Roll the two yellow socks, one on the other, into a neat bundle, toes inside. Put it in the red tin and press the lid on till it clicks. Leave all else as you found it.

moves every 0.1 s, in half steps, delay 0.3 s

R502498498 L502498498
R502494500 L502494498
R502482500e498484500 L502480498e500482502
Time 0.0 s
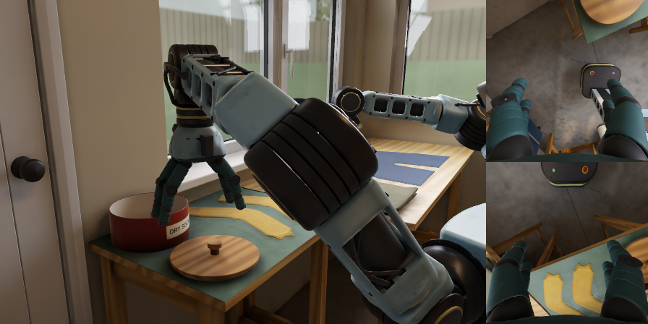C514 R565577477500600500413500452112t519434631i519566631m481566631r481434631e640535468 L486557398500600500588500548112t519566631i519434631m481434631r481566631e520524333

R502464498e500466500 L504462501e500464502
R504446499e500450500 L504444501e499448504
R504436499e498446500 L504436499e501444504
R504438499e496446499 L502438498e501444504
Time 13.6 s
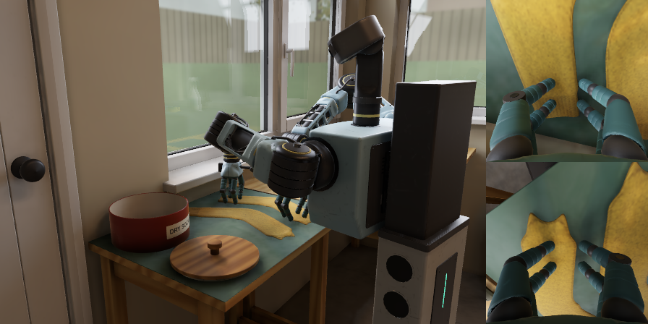C514 R543615535502600500410502456031t519476631i519523631m481523631r481477631e595523577 L494614576501600501469501405031t519524631i519477631m481477631r481523631e493544499

Rt500509498i500487496m500487496r500513496 Lt500497501i500501502m500501502r500498501
Rt500513495i500482491m500481491r500519491 L498506498t500495500i500502501m500502501
Rt500517492i500477486m500474484r500526484 Lt500494500i500503501m500503501r500495500
Rt500518491i500476485m500473483r500527483 Lt500495500i500504500m500504500r500495500
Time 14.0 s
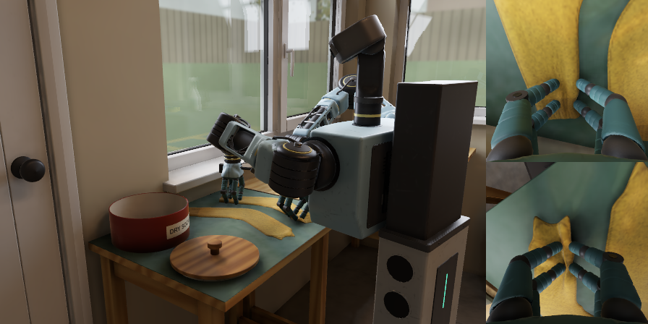C514 R543615535500600500410500456004t519488627i519508626m481508626r481492626e595523577 L495615576500600500469500405024t519521631i519481630m481481630r481519631e494545500

Lt500495500i500504500m500504500r500495500
Lt500495500i500504500m500504500r500495500
Rt500518491i500476484 Lt500495500i500504501m500504501r500495500
Lt500495500r500495500
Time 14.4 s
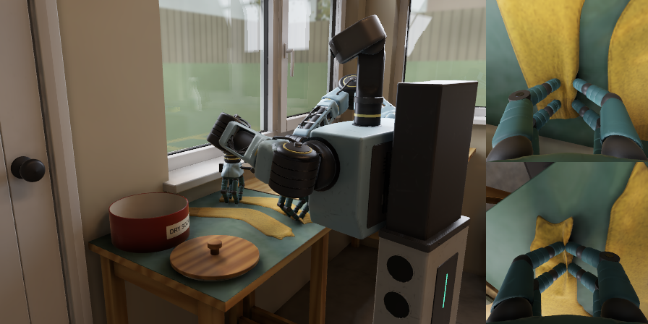C514 R543615535500600500410500456000t519490627i519505626m481508627r481492627e595523577 L495615576500600501469501405016t519515631i519484631m481484631r481515631e494545500

Lt500494500i500504501m500504501r500495500
Lt500494500i500505500m500505500r500494500
Rr500528482 Lt500494500i500506500m500506500r500494500
Lt500494500i500506500m500501500r500493500
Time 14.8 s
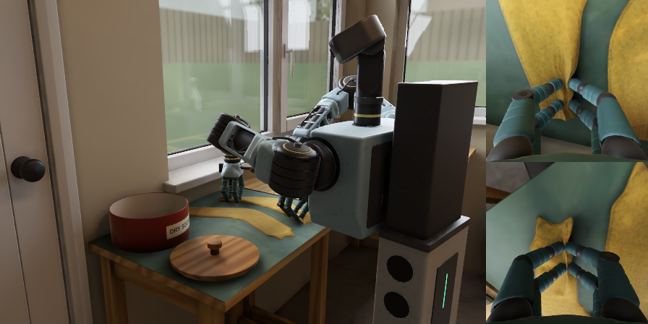C514 R543615535500600500410500456000t519490628i519505626m481508627r481492627e595523577 L494614576500600501469501405006t519509631i519487631m481487631r481510631e494545500

Lt500497499i500503499m500503499r500496498
Rm500472482 Lt500487493i500518491m500518491r500481490
Lt500478486i500532481m500532481r500468479
Lt500472481i500540472m500540472r500461470
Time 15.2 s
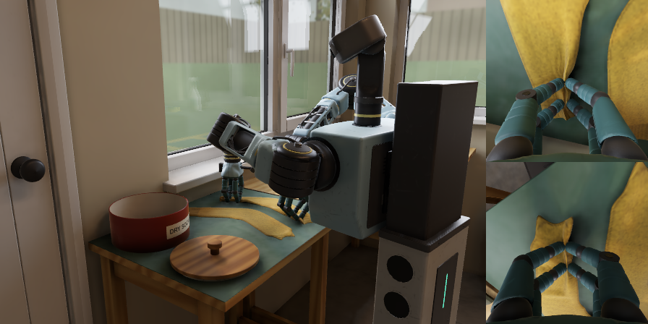C514 R543615535500600500410500456000t519490628i519505626m481508628r481492627e595523577 L494614576500600501469501405000t519505633i519488632m481488632r481507633e494545500

R500500498 L501506496
R500488498i500475484 L501496496
R500474500 L501482496
R500464500t500519491 L501468496e506480499
R500460498 L501460496
R501472496t500519490 L501470496
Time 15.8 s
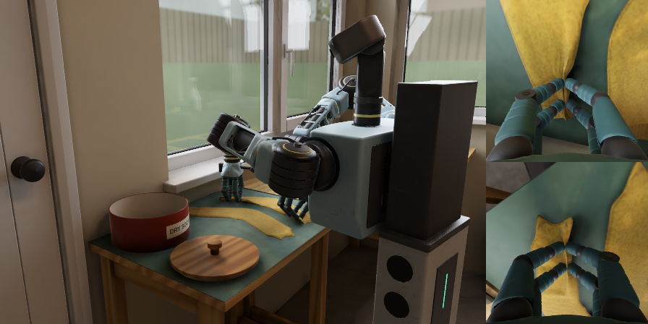C514 R543615535500600500410500456000t519490628i519505626m481508628r481492628e595523577 L494614576500600500469500405000t519504632i519489632m481489631r481506632e494545500

Rt500519490i500474483m500471481r500529481 L501484496
R500496498
hold
hold
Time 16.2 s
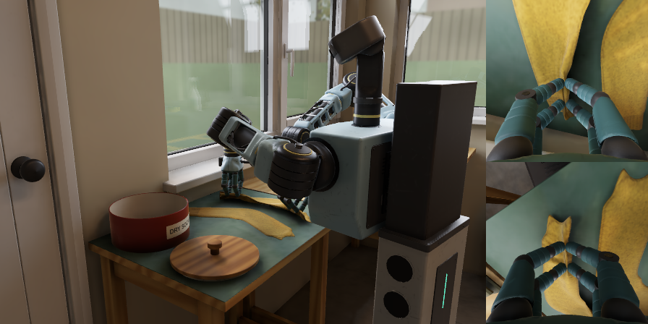C514 R543609535500600500410500456000t519490628i519506627m481508628r481492628e598521577 L494609576500600500469500405000t519504632i519489632m481489631r481506632e495541500

hold
hold
hold
L499500496
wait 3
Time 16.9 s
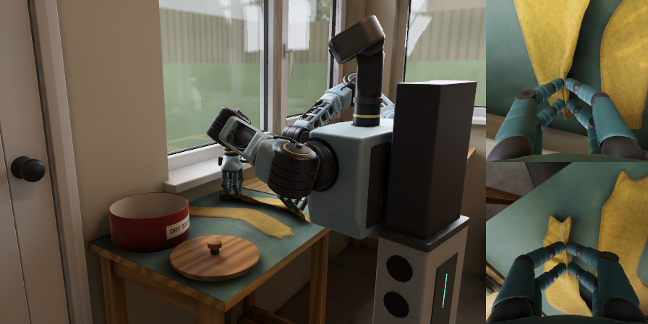C514 R543609535500600500410500456000t519490628i519506627m481508628r481492628e598521577 L494609576500600500469500405000t519504632i519489632m481489631r481506632e495541500

R484500480500498500500 L483498476500498500500
R467500462500496500500 L467500456500496500500
R454500447e437498470 L450500440
R451500442500494500500 L447500435500496500500
R453500443 L447500435500494500500
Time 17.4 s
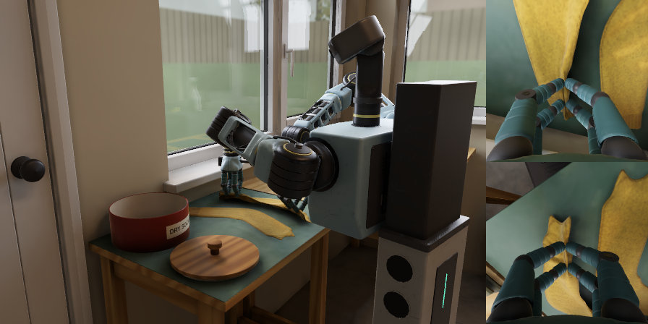C514 R543609535500600500410500456000t519490628i519506627m481508628r481492628e597521577 L494609575500600500469500405000t519504632i519489632m481489631r481506632e494541499

R455500443500494502500 L449498436500494500500e454480447
R455500443500494502500 L450500438500494500500e460482448
R453500443500494502500 L450500438498494500500e466484450
R453500445 L448500438
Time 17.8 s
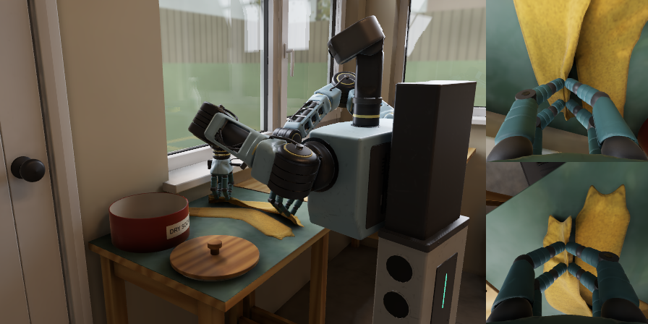C514 R535609526501600500412501453000t519490628i519506627m481508628r481492628e586521571 L484609565500600500472500404000t519504632i519489632m481489631r481506632e483536490

R454502447500496502500 L450500440498496500500
R466510458500496502500 L456508447500496500500
R480518469500496502500 L468516460500496500500
R493522484 L482522480e485520486
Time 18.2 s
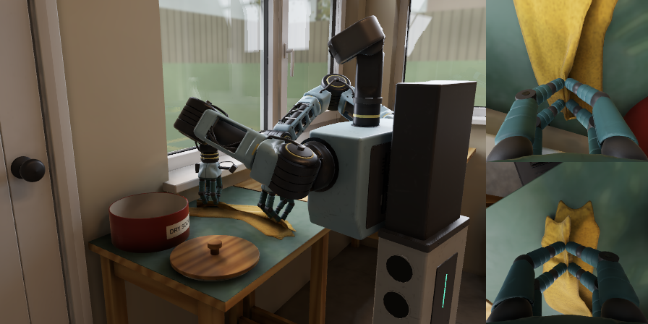C514 R526609516501600500413500451000t519490628i519506627m481508628r481492628e576523564 L475609554500600500475500403000t519504632i519489632m481489631r481506632e477533480

R503522497 L493524494t500473482i500539473m500538473r500462470e490526498
R506516501 Lt500480487i500532481m500531481r500470479
R504508501t500518491i500476485m500473483r500527483 L502508500t500495495i500515493m500515493r500489492
R500502498t500516493i500479488m500476486r500524486 L502502498t500508499i500499499m500499499r500506498
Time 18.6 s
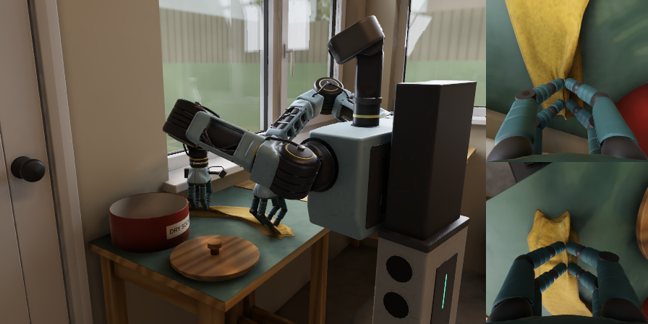C514 R521611510500600500414500449000t519490628i519506627m481508628r481492628e570525560 L469611547500600501477501403000t519504632i519489632m481489631r481506632e472534473

R498500498t500514493i500481489m500478487r500522487 L503500497i500499500m500499500r500506499
Rt500510496i500487493m500484492r500516492 Lt500511500i500492500m500493500r500510499
R498500498t500499500i500501500m500499499r500501499 L501500496i500492500m500492500r500509500
Rt500492502i500511503m500509502r500491502 Lt500506500i500489500m500490500
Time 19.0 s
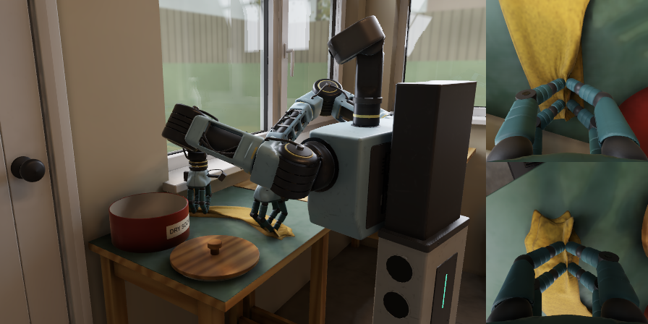C514 R522614510500600500414500449000t519490629i519506627m481508628r481492628e570526560 L468613547500600500477500403000t519507631i519491631m481490631r481508631e471536473

R498496498500498500500t500489503i500514504m500513503r500487503 L503494497500502500500t500504500m500490500r500505500
R500486498502484500500i500513503m500512503r500488503e501494496 L513472499502512500500m500492500
R500476498502470500500t500495501e504492499 L521448498506526501500t500503500i500495500m500492500r500503500
R504470499502458500500e506492501 L524438493508538502500i500499500m500499500
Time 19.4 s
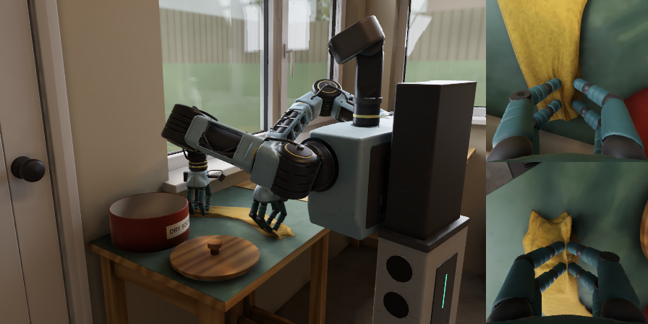C514 R521614510500600500414500449004t519488629i519508628m481509629r481491628e569526560 L468614546500600500477500403018t519517631i519483631m481483631r481517631e471536473

R507472497502454498500t500498500i500503500m500503500r500497500 L520442484508542502500t500503500i500499500r500503500
R511480496502454498500 L517452477508544502500
R511486494502454498500t500497500i500503500m500503500r500497500 L514460472508544502500t500504500i500498500m500499500r500504500
R514490493502454500500 L513464468510546502500
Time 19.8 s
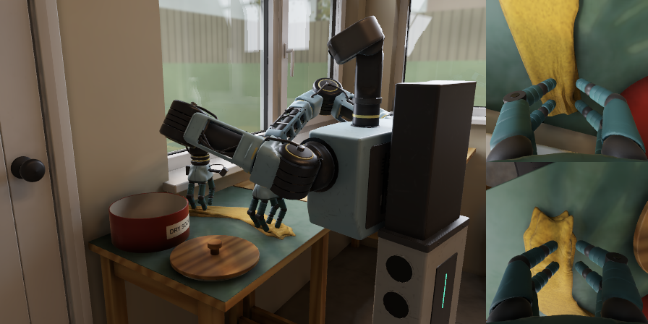C514 R521611509500600501422500437025t519479631i519520631m481521631r481479631e570525559 L470607546500600503466503406028t519521631i519477631m481474631r481521631e471533470

R516492493502454500500t500497500i500503500m500503500r500497500 L513466468510546500500t500504500i500496500m500497500r500504500
R518494492502454498500r500498500 L511466468508544500500
R516494491502454498500t500498500i500503500m500503500r500498500e502500500 L511466468508544502500t500503500i500496500m500497500r500503500e491494455
R516494493502454498500i500502500 L511466468508544502500i500498500e493494456
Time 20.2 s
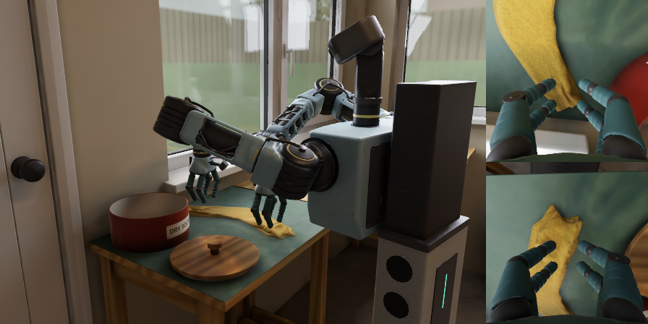C514 R522608509500600502440501420030t519477632i519523631m481523631r481477631e570526560 L472600542500600508445506417032t519524631i519476631m481476631r481524631e468530462

R518494494502454500500t500498500i500502500m500502500r500497500 L513466468508546502500t500503500i500497500m500497500r500503500e494496454
R518494494502454500500 L513468468508546500500e493502456
R518494492502454500500t500497500i500503500m500502500r500497500 L513468468508544500500t500503500i500496500m500496500r500504500
R516494491502454498500 L511468468508544502500
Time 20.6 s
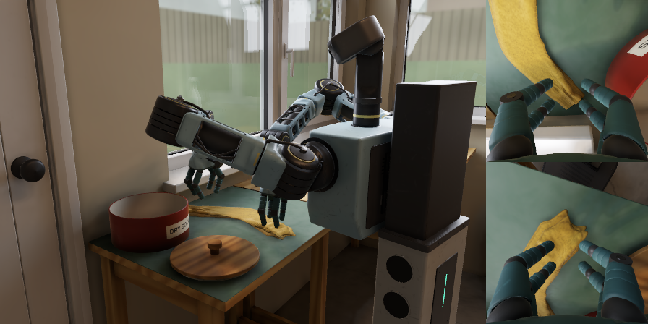C514 R525607507500600503467503406036t519474632i519526631m481526632r481474631e571526561 L474594536502599514422510438040t519528631i519472631m481472631r481528631e467530453

R516494493502454498500t500497500i500503500m500503500r500497500 L511468470508542502500t500502500
R516494493502454498500 L509476479506530501500
R518494494502454500500t500498500i500503500m500503500r500497500 L506488489
R518494494502454500500
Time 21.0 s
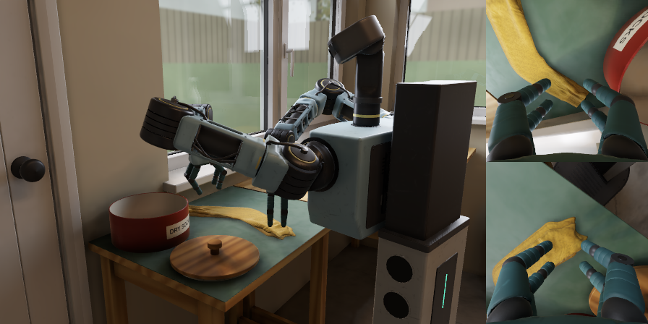C514 R527606506499600504495504400041t519471632i519528631m481528632r481472631e571526562 L476588531506598518409513461046t519531631i519469631m481469631r481531631e465530445

R518494492502454500500t500497500i500503500m500503500r500497500
R516494491502454498500e500498498 L502500500500500500500
R516494493504456499500 L502498498
R511496494502468498500
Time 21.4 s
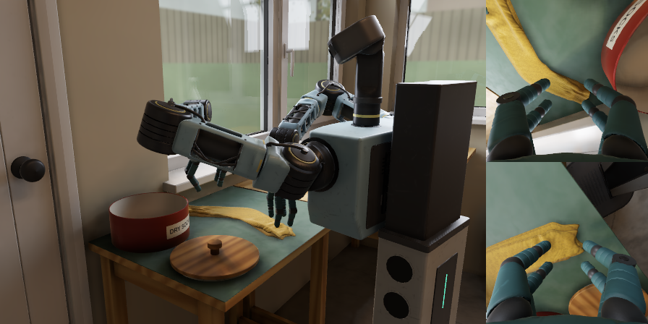C514 R529605505498600505519505402045t519469632i519531631m481530631r481469631e572527563 L477586528508598520404513474048t519532631i519468631m481468631r481532631e465531441

hold
hold
hold
hold
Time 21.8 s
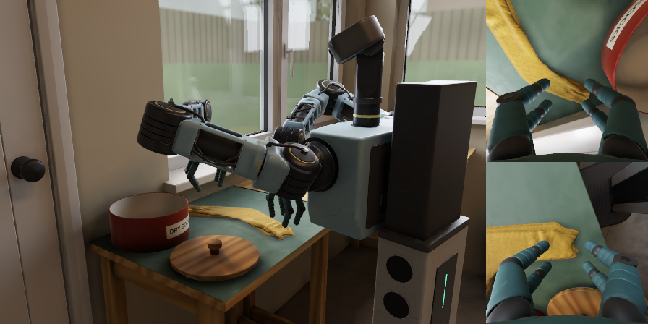C514 R532604504497600506546507412050t519467632i519533631m481532631r481467631e572526563 L477586528508598520404513474048t519532631i519468631m481468631r481532631e465531441

hold
L504500501
R504498501
L505498503
L504498501
L504498501
hold
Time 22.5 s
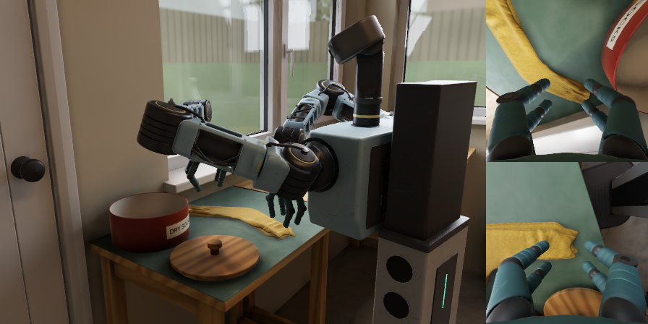C514 R532604504497600506548507413050t519467632i519533631m481533631r481467631e572527563 L477586528508598520404513474048t519532631i519468631m481468631r481532631e465531441

hold
R505528497t500501500i500499500m500499500r500501500 L504500491502514500500t500502500i500498500m500498500r500502500
R507554495498500500500 L508500483506530501500t500503500i500497500m500496500r500504500
R507564495 L509502475508540502500
R505554497 L510502473510542502500t500504500i500496500m500496500r500504500
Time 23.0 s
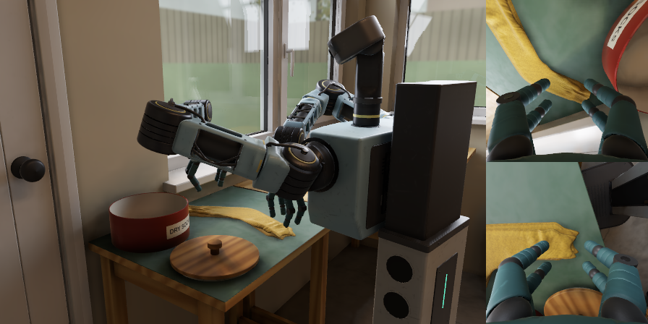C514 R532604504497600506548507413050t519467632i519533631m481533631r481467631e572526563 L477586528508598520404513475048t519532631i519468631m481468631r481532631e465531441

R502534500502498502500t500507498i500490498m500489498r500510498 L510502473508542502500e499512469
R502520502505500505500t500505500i500495500m500495500r500505500 L510502473508544500500t500504500i500496500m500497500r500503500
Rt500505500i500495500m500495500r500505500 L510502473508544500500t500502500
R502506502502500500500t500504501i500496501m500496501r500504501 L508502473508544500500t500503500i500496500m500496500r500504500
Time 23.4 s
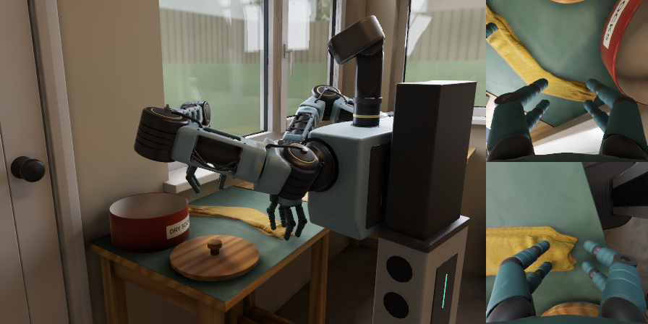C514 R533614503498600505548506413048t519468632i519532631m481532631r481468631e569531562 L478586524512597522401513497055t519536631i519465631m481464631r481536631e464534437

R499498506489500494500t500505500r500505500 L507502475508542502500
R495486513475500484500t500505500i500496501m500496501r500505500 L509502475508544502500t500503500i500496500m500496500r500504500
R491472525463500480500t500506500i500495500m500495500r500506500 L509502475510544502500
R484460535460500477500t500505500i500495500m500494500r500505500e543538556 L510502473510544502500t500503500i500497500m500497500r500503500
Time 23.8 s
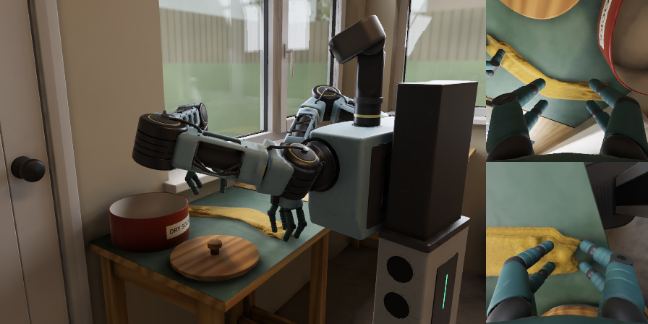C514 R533614503496600506549507413035t519474631i519525631m481528631r481474631e569531562 L480587520518596523404512524062t519539631i519461631m481461631r481539631e464536431

R475460550458500477500t500506500i500494500m500494500r500505500e544540553 L510502473508542502500
R466468562458500477500t500506500i500495500m500494500r500505500 L510500473508542502500t500504500i500497500m500496500r500504500
R462484572458500477500t500506500i500495500m500494500r500505500 L509500475508542502500
R462500573460500477500t500506500i500495500m500494500r500505500 L509502475508544502500t500503500i500496500m500496500r500504500
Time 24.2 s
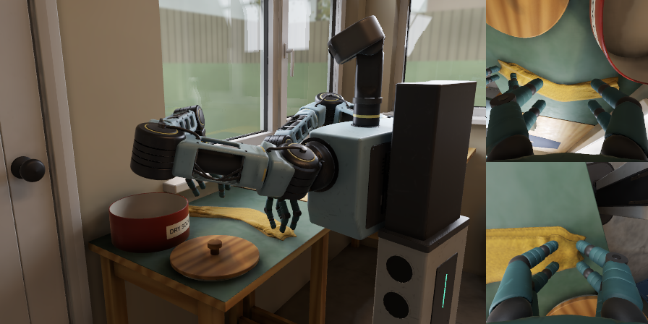C514 R531610507508599486548484414023t519481631i519520631m481522631r481480631e574536570 L481587515523595523413509549069t519542631i519458631m481458631r481542631e464540427

R466516564460500477500t500506500i500495500m500494500r500505500 L510502473508544500500t500502500e503506484
R474526552463500480500t500495500i500503500m500503500r500497500 L510502473508544500500t500503500i500496500m500497500r500503500
R485522532480500489500 L510502473508542500500
R492510517500500502500t500494500i500504500m500503500r500496500 L509502475508540502500
